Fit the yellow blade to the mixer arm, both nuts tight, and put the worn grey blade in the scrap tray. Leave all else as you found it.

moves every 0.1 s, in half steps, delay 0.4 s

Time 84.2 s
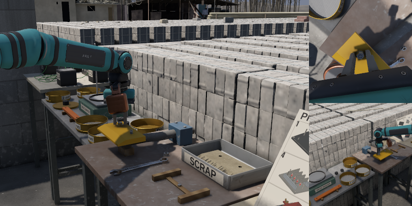C514 R468602566500600500600500508028

R498496498500346500500
R498496498502346500500
R498496498502346500500
R500496498502346500500
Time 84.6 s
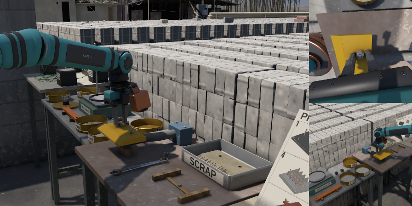C514 R468602566500600500563501577028

R500498498502346500500
R500498498500346500500
R500498496500346500500
R500496496500344500500
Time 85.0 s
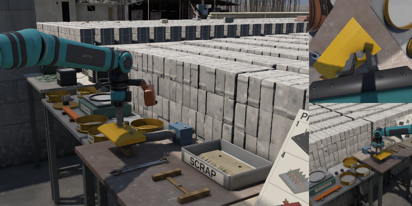C514 R468602566500600500485500599028

R500496496502344500500
R500496498502346500500
R498496498502346500500
R498496498500346500500
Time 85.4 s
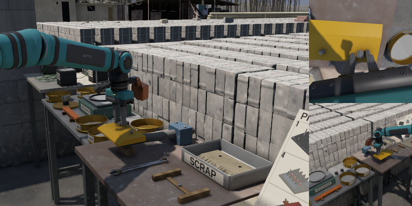C514 R468602566500600499411500546028

R498496498500346500500
R500496498500346500500
R500498498500346500500
R500498496498346500500
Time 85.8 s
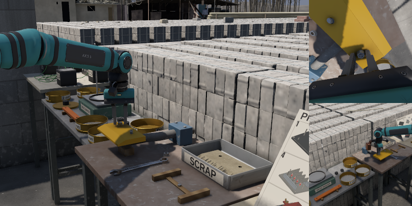C514 R468601566501600500406501465028

R500498496498346500500
R500496498498348500500
R500496498500354500500
R500496498500368500500
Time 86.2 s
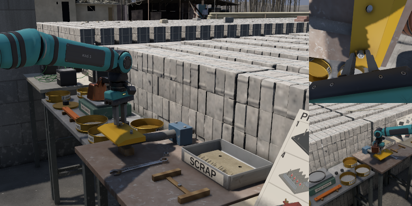C514 R468602566501600500454501411028

R498496498500406500500
hold
R498498498
R500498498500496500472
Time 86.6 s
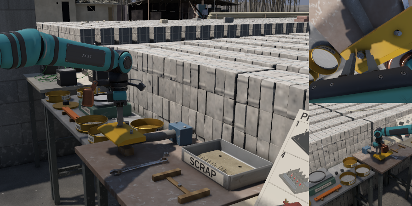C514 R468601566500600500531500405028

hold
R500496498500500500500
hold
hold
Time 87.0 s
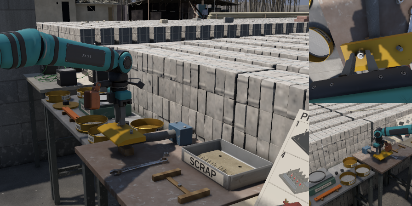C514 R468601566500600500552500415017

hold
R500498498500546500500
R500498498500592500500
R500498498500634500500
R500498498500648500500
R500498498500654500500
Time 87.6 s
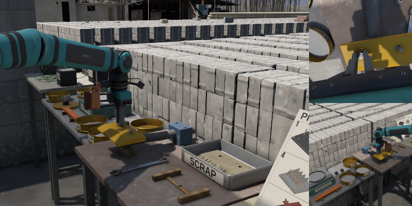C514 R468601566500600500552500415016

R500498498500654500500
R500498498500656500500
R500498500500654500500
R500498500500656500500
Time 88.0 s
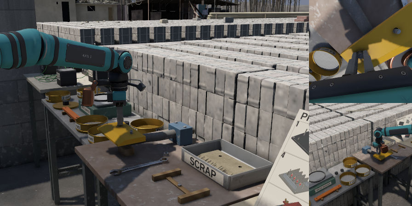C514 R468602566500600500488500401016

R500498500502654500500
R500498500502656498500
R500498500502654498500
R500498500502656498500
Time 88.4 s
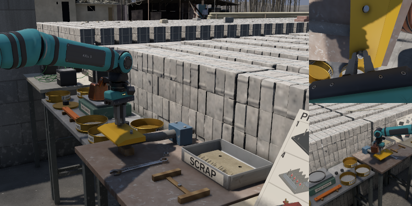C514 R468602566500600499418499442016

R500498500500654498500
R502498500500656498500
R502498500500654498500
R502498500500656498500
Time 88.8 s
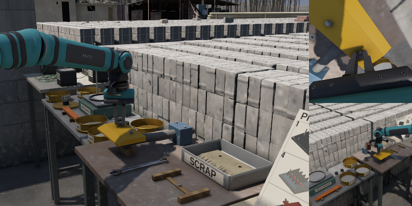C514 R468602566499600500402500522016

R502498500500654498500
R502498500500656498500
R502498500500654498500
R502498500500654498500
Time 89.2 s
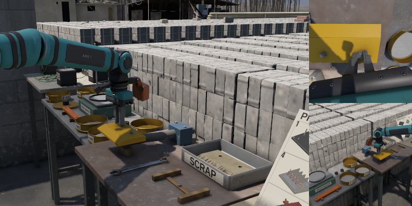C514 R468602566499600500451500587016

R502498498500654500500
R502498498498656500500
R502498498498656500500
R502498498498656500500
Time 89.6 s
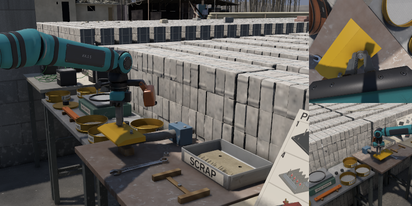C514 R468602566500600500541500591016

R502498498498650500500
R502498498500628500500
R502498496500598500512
R502496496500560500500
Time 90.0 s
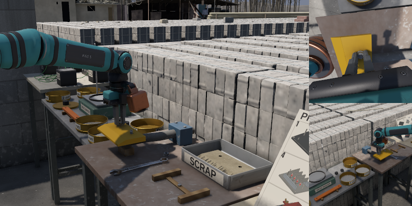C514 R468602566500600501592500540016

R500496496
R498496498
R498496498500494500500
R498498498500454500500
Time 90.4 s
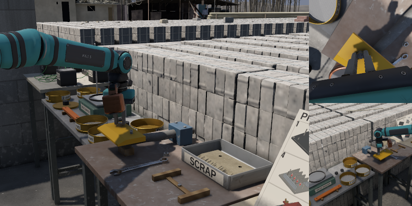C514 R468602566500600500596500474028

R500498498500408500500
R500498498500370500500
R500496498500352500500
R498496496500348500500
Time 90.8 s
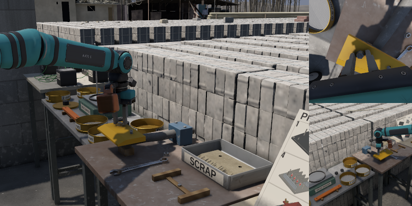C514 R468602566500600500595500467028

R498496496500346500500
R498498496500346500500
R500498498500346500500
R500498498500346500500
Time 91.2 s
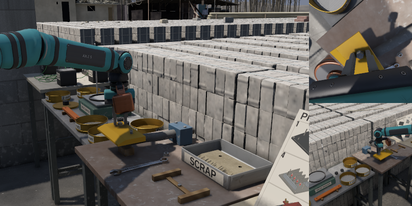C514 R468602566500600500595500532028

R500496498502346500500
R500496498502346500500
R500496498502346500500
R500496498502346500500
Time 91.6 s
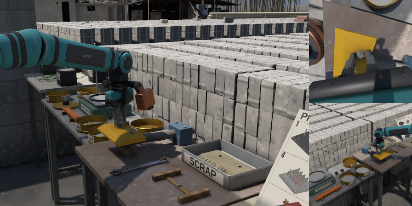C514 R468602566500600499530501595028

R498498498500346500500
R498496496500346500500
R498498496500346500500
R500496496502346500500
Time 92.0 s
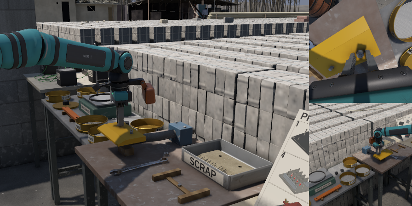C514 R468602566500600500459500591028

R500498498502346500500
R500496498500346500500
R500498498500346500500
R500496498500346500500
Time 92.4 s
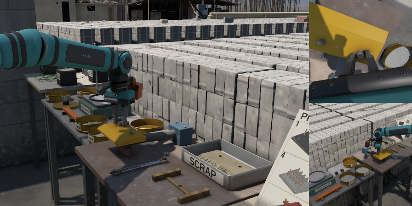C514 R468602566500600500402500521028

R500498498500346502500
R500496498500344500500
R500498498498346500500
R500496498500354500500
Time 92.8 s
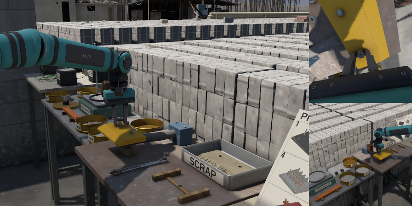C514 R468602566501600500413501450028

R498496496498368500500
R498496496500408500500
R498498496500448500500
R500498498
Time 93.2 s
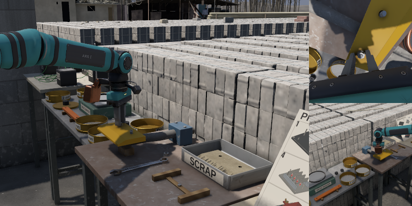C514 R468602566500600500479500402028

R500498498500494500472
hold
hold
hold
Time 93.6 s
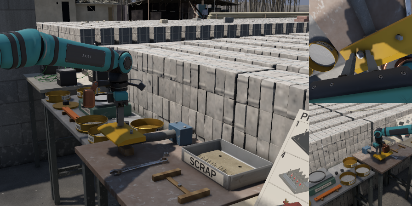C514 R468602566500600500528500404028

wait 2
R498496498500548500500
R498496498500594500500
R498496498500634500500
R498496498500648500500
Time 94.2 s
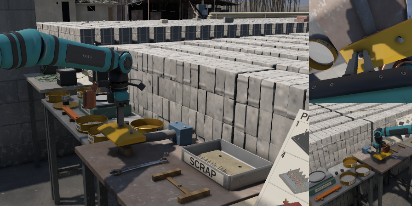C514 R468602566500600500530500405016

R498496498500654500500
R500496498500656500500
R500496500500656500500
R500496500500654500500
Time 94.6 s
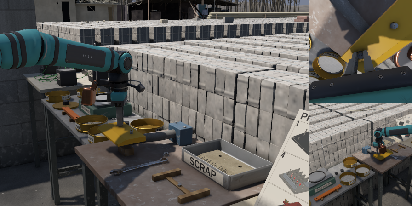C514 R468602566500600500464500407016

R500496500500654500500
R500496500502654500500
R500496500502656498500
R500496500502656498500
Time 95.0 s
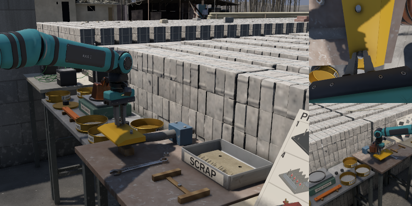C514 R468602566500600499407500464016

R500496502500656498500
R502496502500656498500
R502496500500656498500
R502496500500654498500
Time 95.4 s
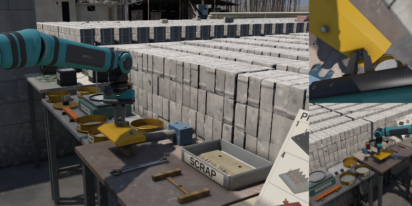C514 R468602566499600500411500545016

R502496500500654498500
R502496500500654498500
R502496500500656498500
R502496500500656498500
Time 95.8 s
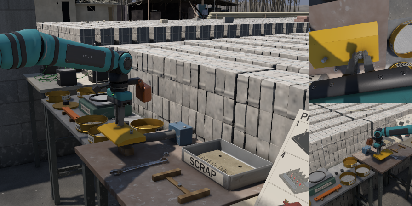C514 R468602566499600500464500593016

R504496498498656498500
R504496498498656498500
R502496498498656498500
R502496498498650500500
